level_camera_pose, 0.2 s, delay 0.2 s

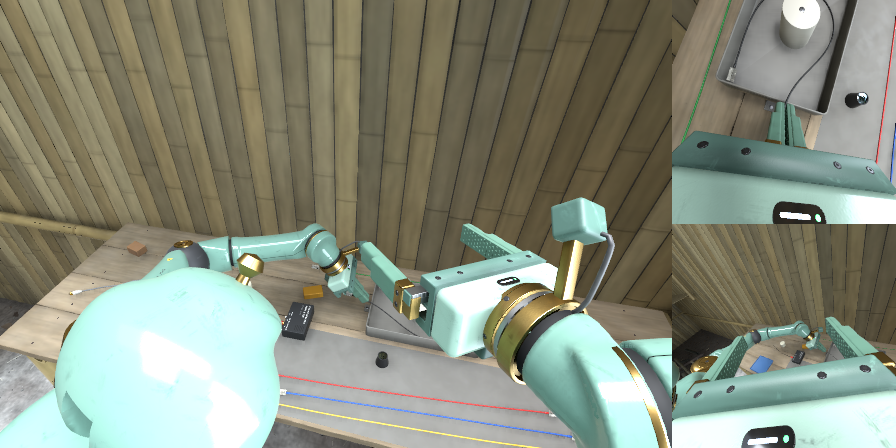R 87 254 287, -37 20 91, 93 10 36, 110. L 65 755 657, 56 83 -8, -14 0 -99, 2. Camera 823, -1 62 79, 100 1 0
R522564322463520591593510536110 L516689414556583492486500401002

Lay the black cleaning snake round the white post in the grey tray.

L527691409554582480466500406000
